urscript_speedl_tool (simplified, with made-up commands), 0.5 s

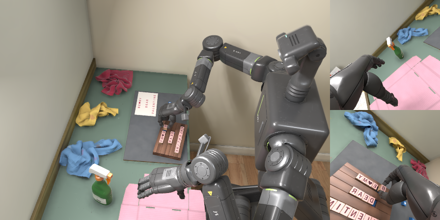R 77 947 862, 0 100 0, -98 0 22, 5, tips 15 32 124, 16 60 126, 7 45 63, -10 43 56, -22 42 51. L 51 738 411, 0 100 0, 98 0 -22, 96, tips 15 12 123, 21 -106 124, 4 -106 125, -13 -107 122, -28 -104 102. Base. Camera 1014, 6 70 71, 100 -8 0

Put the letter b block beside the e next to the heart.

right: speedl(in_tool([0.001, 0.005, 0.017, -0.07, 0.02, 0.02]), a=5)
right: rq_move(255)
right: set_thumb([0.000, 0.000, 0.000])
right: set_index([0.000, 0.000, 0.000])
right: set_middle([0.000, 0.000, 0.000])
right: set_ring([0.000, 0.000, 0.000])
right: set_little([0.000, 0.000, 0.000])
left: speedl(in_tool([0.000, 0.000, 0.000, 0.00, 0.00, 0.00]), a=5)
left: rq_move(0)
left: set_thumb([0.000, 0.000, 0.000])
left: set_index([0.000, 0.000, 0.000])
left: set_middle([0.000, 0.000, 0.000])
left: set_ring([0.000, 0.000, 0.000])
left: set_little([0.000, 0.000, 0.000])
set_base([0.000, 0.000, 0.000])
